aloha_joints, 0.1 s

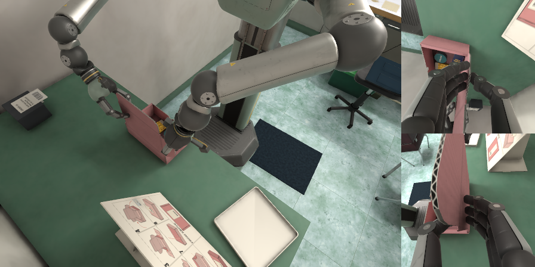R joints 72 34 -79 60 -65 31 115, 638 -115 947, -4 73 -68, 100 3 -3, 4, tips 0 -21 144, 23 1 145, 0 0 145, -23 -1 146. L joints 99 28 -117 82 -49 20 -22, 628 98 957, 5 -34 -94, 99 15 0, 0, tips 0 9 144, 23 -6 146, 0 -7 146, -23 -7 146. Torso joints 795. Base. Camera 867 364 1577, -46 -30 -84, -63 78 7
[1.730, 0.482, -2.046, 1.423, -0.857, 0.342, -0.383, 0.00, 0.000, 0.009, 0.144, 0.023, -0.006, 0.146, 0.000, -0.007, 0.146, -0.023, -0.007, 0.146, 1.258, 0.586, -1.380, 1.041, -1.141, 0.540, 2.013, 0.03, 0.000, -0.021, 0.144, 0.023, 0.001, 0.145, 0.000, 0.000, 0.145, -0.023, -0.001, 0.146, 0.795, 0.000, 0.000, 0.000]

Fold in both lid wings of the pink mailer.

[1.717, 0.533, -2.000, 1.549, -0.858, 0.170, -0.108, 0.00, 0.000, -0.007, 0.136, 0.023, 0.001, 0.143, 0.000, 0.002, 0.142, -0.023, 0.001, 0.142, 1.259, 0.586, -1.380, 1.039, -1.143, 0.542, 2.012, 0.00, 0.000, -0.012, 0.141, 0.023, -0.004, 0.143, 0.000, -0.003, 0.143, -0.023, -0.007, 0.143, 0.795, 0.000, 0.000, 0.000]
